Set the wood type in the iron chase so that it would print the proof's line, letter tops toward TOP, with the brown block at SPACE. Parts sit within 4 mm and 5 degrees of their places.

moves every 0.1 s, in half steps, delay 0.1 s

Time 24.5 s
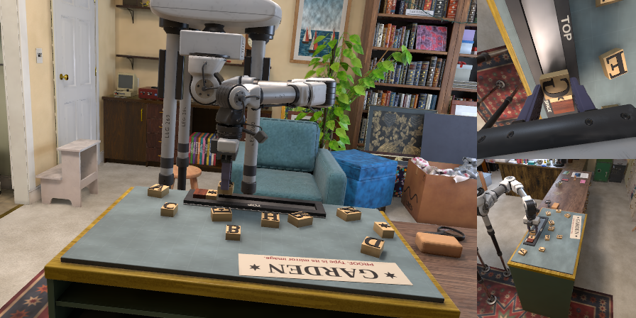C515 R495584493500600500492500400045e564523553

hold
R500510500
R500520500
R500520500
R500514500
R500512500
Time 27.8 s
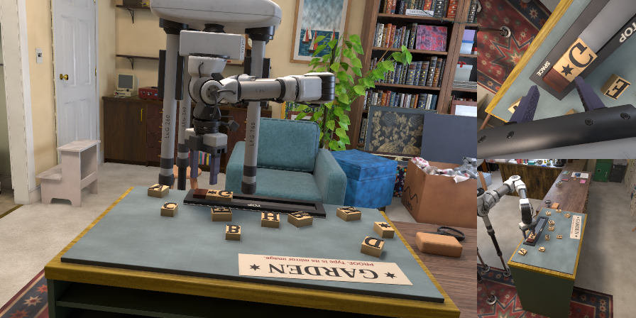C515 R480582495501600500576499435061e559518538

R452500508502406499500
R452500506502406499500
R450500506500406500500
R450500508500406500500e470490455
R450500508500406500500e470494455
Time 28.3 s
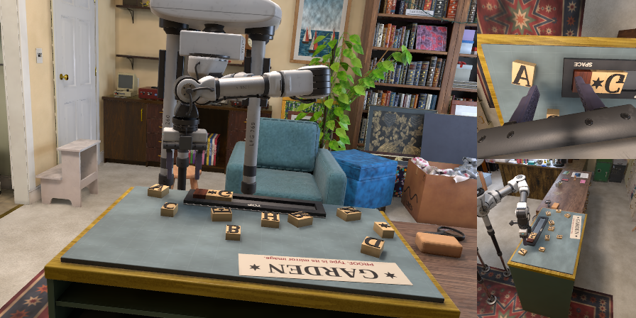C515 R465582497500600500597500526061e551514525

R452500506500408500500e464490454
R454502505500414500500
R458506506500420500500
R468514505501438502500
R480518504501460502500
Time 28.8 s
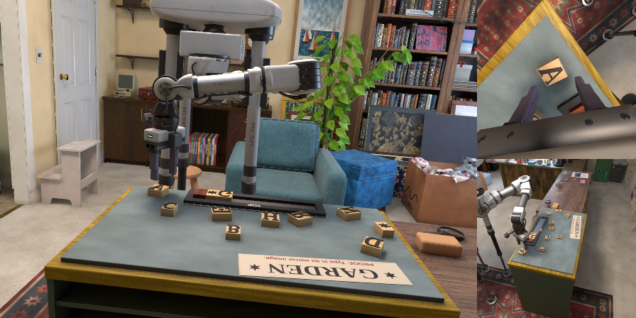C515 R452582499500600500546500589061e541511513

R490510503500480500500
hold
R500500500
hold
R502504499
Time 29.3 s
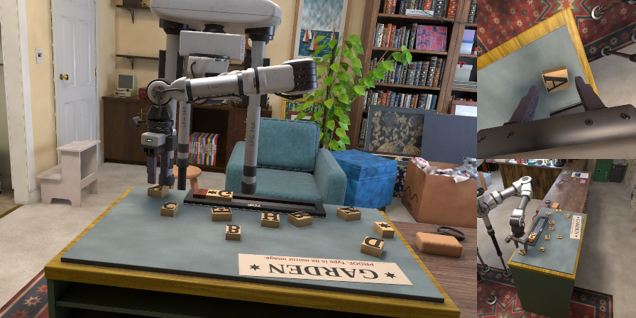C515 R449585499500600500528500596061e539511510

R502516499
R503528497
R503530497
R502524499
R500514500
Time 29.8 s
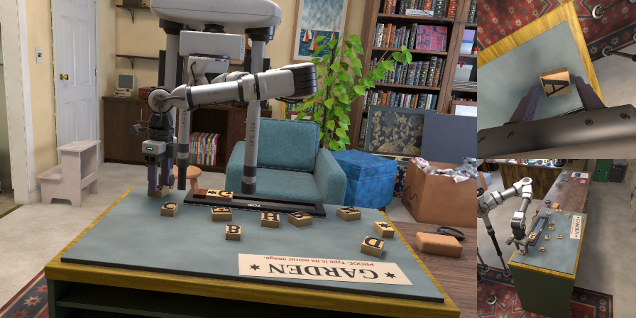C515 R450590499500600500529500596061e539513510

hold
hold
hold
R500500500500500500480
hold
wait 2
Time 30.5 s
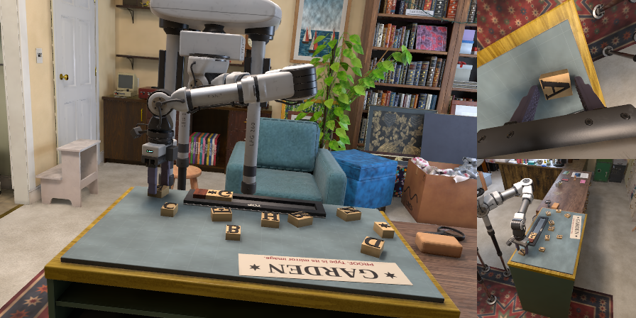C515 R450592499500600500529500596060e539514510

hold
hold
R500486500500500500495
R500462500
R504448499500506500500
R512450499500516500500
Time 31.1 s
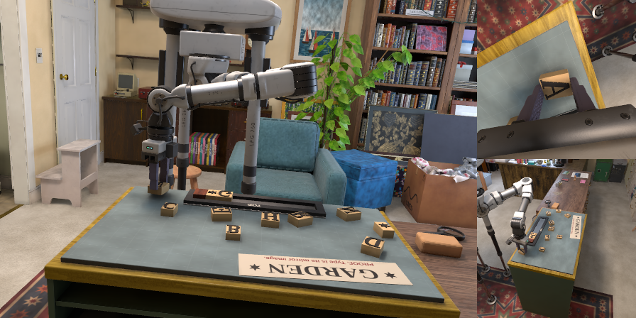C515 R450588499500600500529500596045e539512510

R524464497500536500500
R536484496500558500500e535510536
R548496494500574500500e542522544
R556500492500586500500
R560500491500592500500
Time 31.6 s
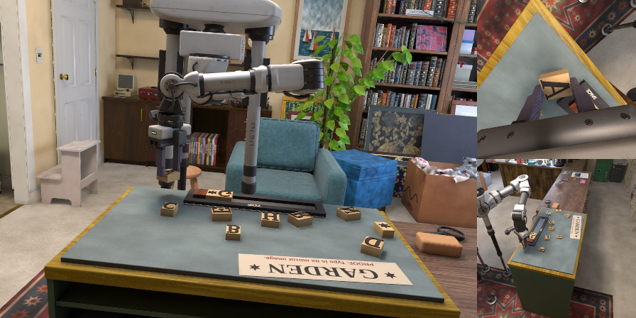C515 R458580498500600500565500576045e546512519

R560500493500592500500
R560500493498592501500
R560500491498594499500
R560500491499594498500e528522552
R560500493500594500500
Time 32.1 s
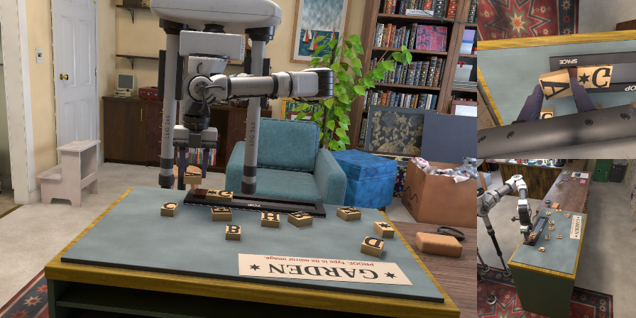C515 R475580496500600500600500499045e557516535

R560500493500594500500
R560500493500594500500
R560500491499594498500
R560500491498594499500
R558502492498590501500e512518549
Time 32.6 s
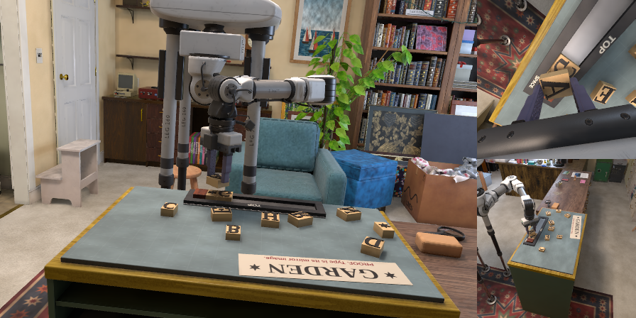C515 R491580494500600500563500422045e563521550

R556506492500586500500e510520543
R546512495499572498500e505516530
R532520497499550498500
R518520497500530500500
hold
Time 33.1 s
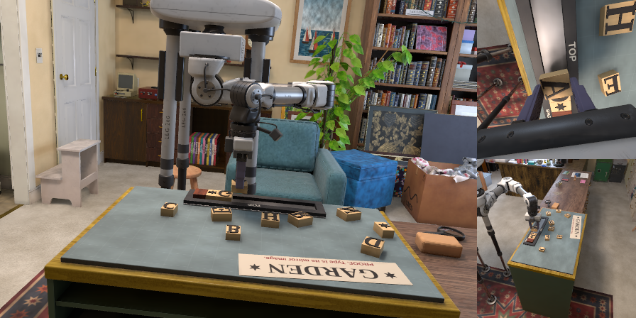C515 R504582492500600500501500400045e565526560

hold
hold
R500510500
R498518501
R498518501500502500500
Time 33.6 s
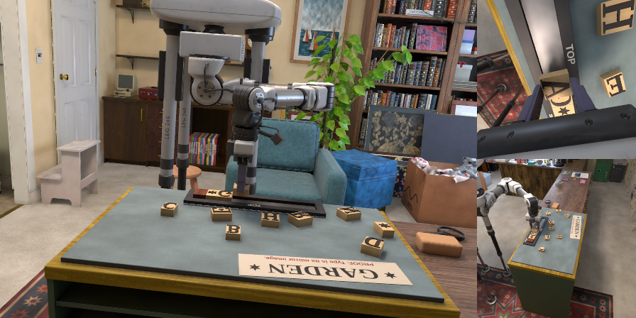C515 R506585492500600500492500400045e565527561

R498514501
R500514500
R500512500
R498510501
R496508501
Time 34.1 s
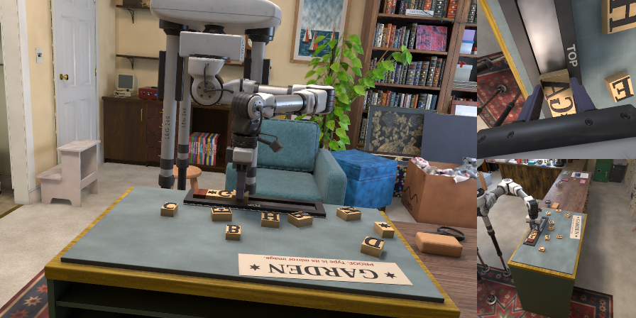C515 R505589492500600500491500400045e565529561

R496506501
R498504501
hold
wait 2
R498502501500500500516
hold
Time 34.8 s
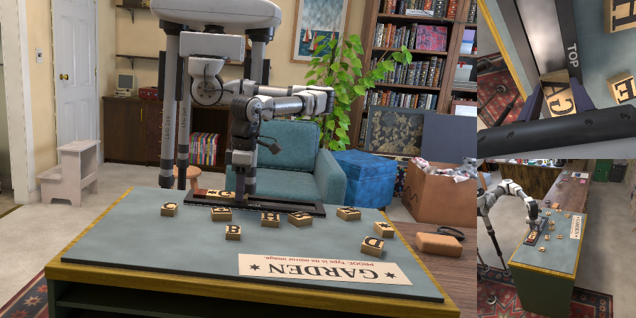C515 R505590492500600500492500400045e565529560

hold
hold
R500500500
hold
hold
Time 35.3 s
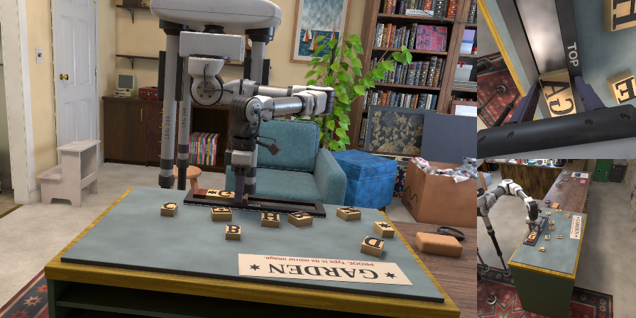C515 R505591492501600500492500400061e565529560

hold
R500480500
R501462498
R510460493500506500500
R523466485500516500500
R540480472500530500500
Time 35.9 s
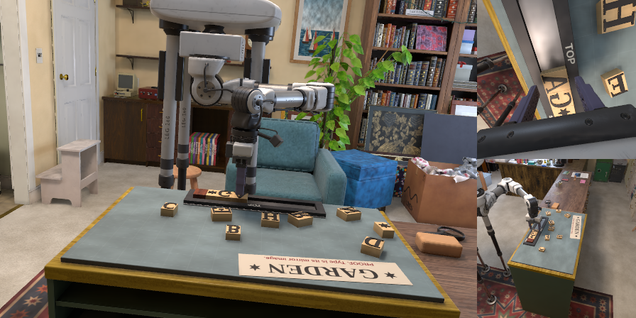C515 R506584491500600500490500401061e565526560

R555494461500540500500
R568500453500548500500
R573502450499554498500
R576500447499558498500
R576500447499558498500
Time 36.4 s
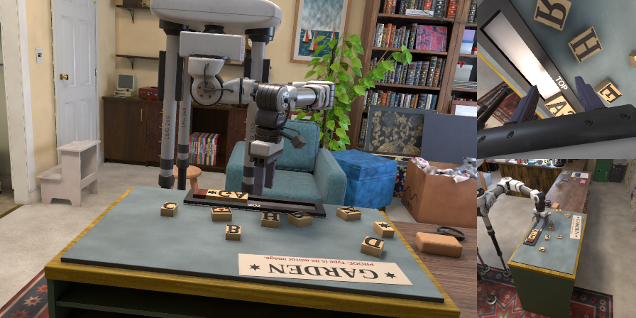C515 R521582480500600500453500412061e565525560

R571504450499554498500
R564508456499548498500
R550512465499538498500
R533516476499526498500
R516512489
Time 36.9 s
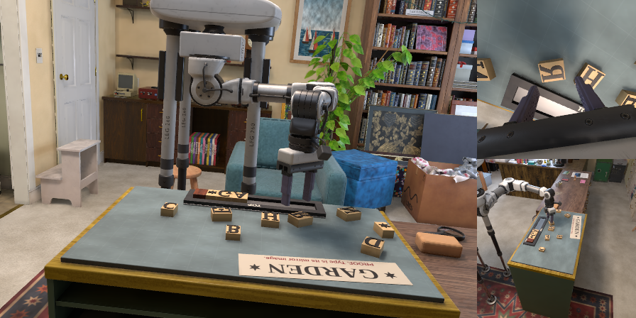C515 R539583468500600500418500443061e564526555

hold
R500500500498500501500
hold
R500500500500500500500
R500502500
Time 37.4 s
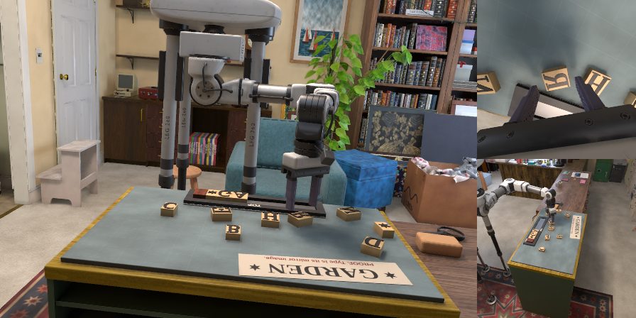C515 R541585466500600499415500447061e564527555

R500514500
R502528499
R501530498e499520496
R499524498e499518498
R498512501e498510501
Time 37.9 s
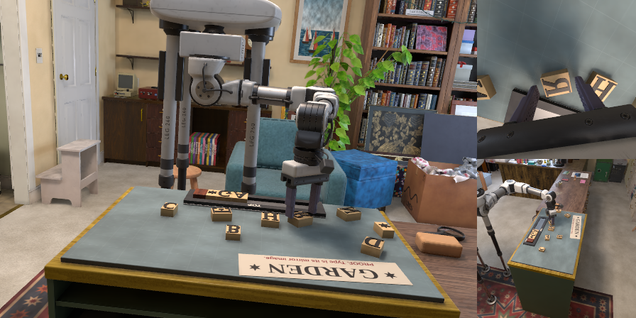C515 R541590466500600500415500447061e564530555

hold
R500500500
hold
hold
hold
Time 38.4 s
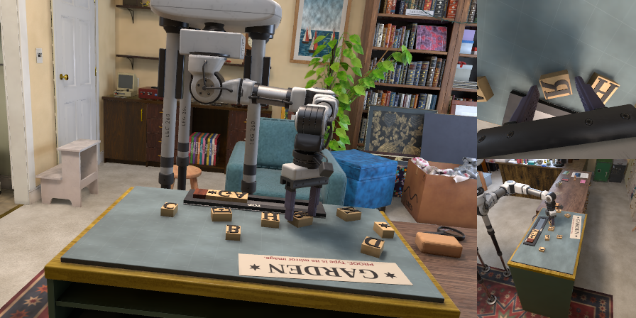C515 R541591466500600500415500447061e564531555

hold
R500498500
hold
hold
hold
R500500500500500500480
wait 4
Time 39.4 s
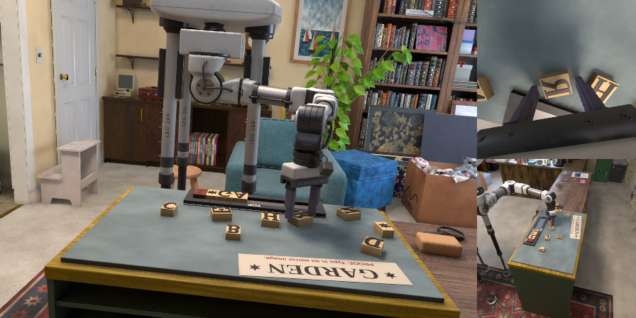C515 R541591466500600500415500447061e564531555

hold
hold
hold
R500486500500500500495
R500462500
R495448506500494500500
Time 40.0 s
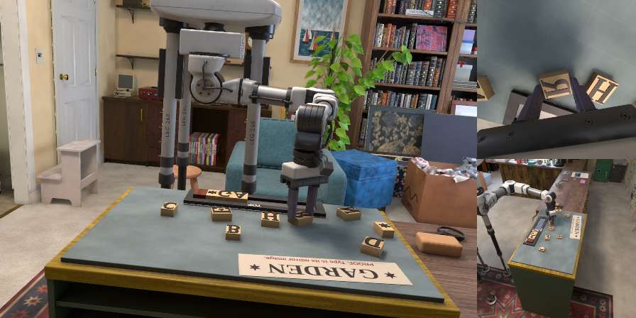C515 R541591466500600500415500447045e564530555

R487450514500486500500
R472464527500472500500
R456484542501454502500
R443496554501440502500
R433500563501432502500
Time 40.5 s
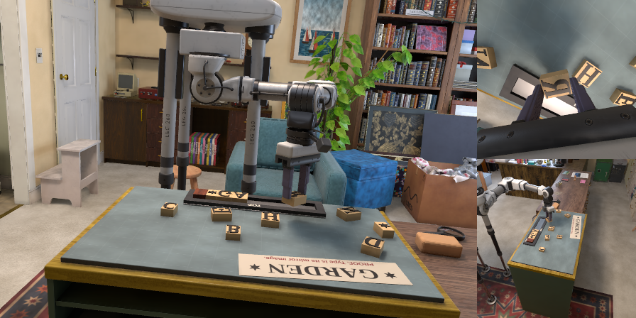C515 R535579472500600499428500430045e565525559

R432502566501430502500
R435506563502432501500
R446512551502444501500e503512516
R463520536501460502500e501518512
R479518521501476502500
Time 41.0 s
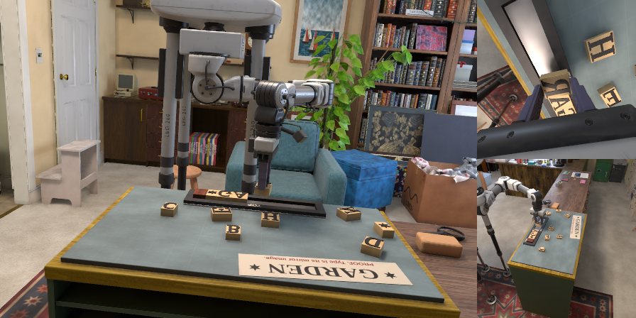C515 R518581488501600500481500402045e566525566

R490508509
R498502501500498500500
hold
hold
hold
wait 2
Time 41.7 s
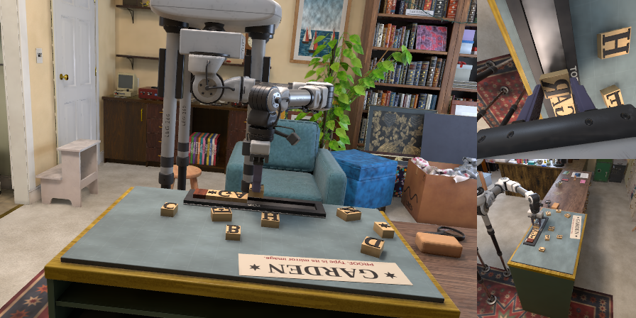C515 R515583491500600500492500400045e566527567

R500502500
hold
R500500500
hold
R500500500
R499508498
R498518499
R498518501
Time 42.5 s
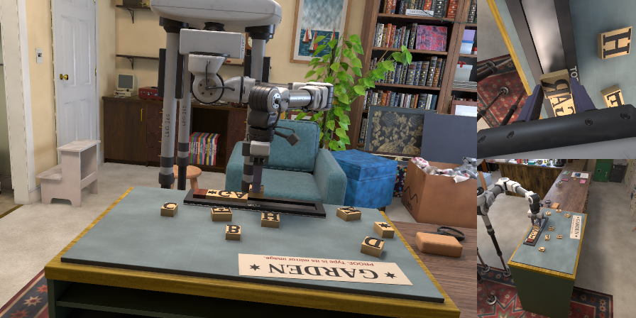C515 R515584491500600500492500400045e566527567

R498516501
R500514500
R500512500
R498508501
R496508501
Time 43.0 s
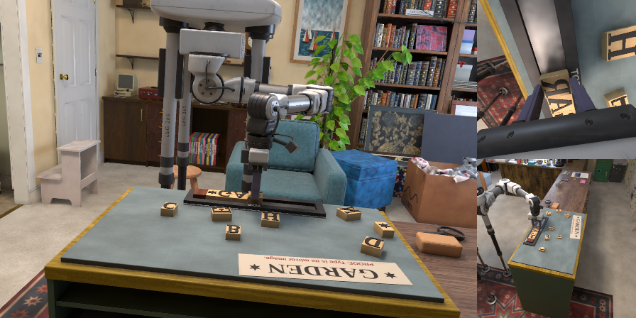C515 R515589491500600500492500400045e566529567

R498506501
R498504501
hold
hold
hold
R498502499501500502516
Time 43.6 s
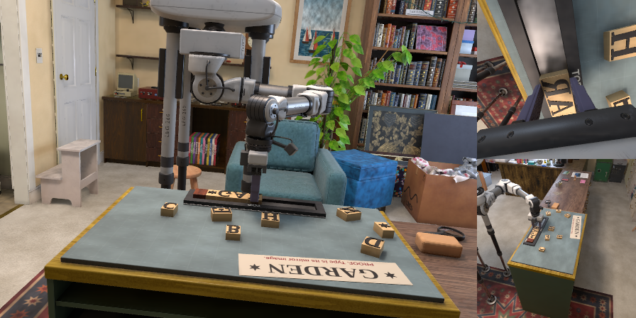C515 R515590491501600500492500400045e566530566

hold
hold
hold
hold
hold
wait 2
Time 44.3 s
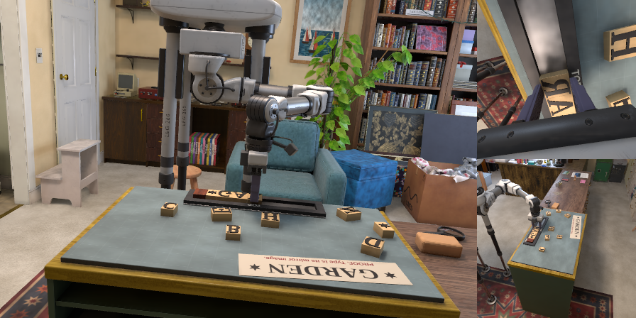C515 R515590491500600500492500400051e566530566

R500500500
hold
hold
hold
R502480499
R502462499499498498500
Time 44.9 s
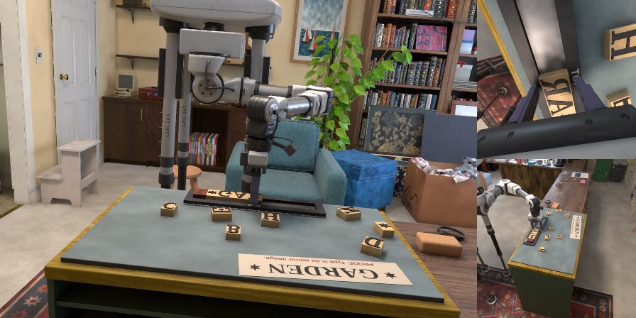C515 R515590491500600500492500400061e566530566

R510462491499488498500
R522470481500474500500
R539482464501450502500
R554494451500430500500
R566500439500416500500
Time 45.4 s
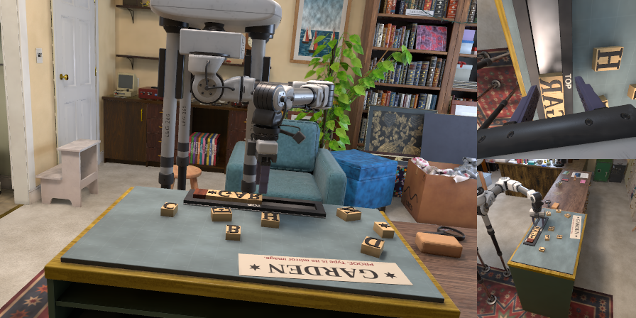C515 R519582486500600500513500401061e566525565

R572502433500408500500
R576502430499404498500e496506464
R576500430499404498500e492504459
R576500432499404498500
R576500432498404499500
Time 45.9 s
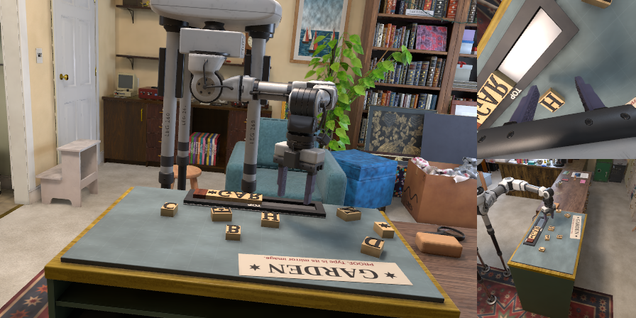C515 R538582468500600501584501446061e564525556

R576500430498404499500
R576500430498404499500
R576500430499404498500
R576498430499404498500
R572502433498410499500
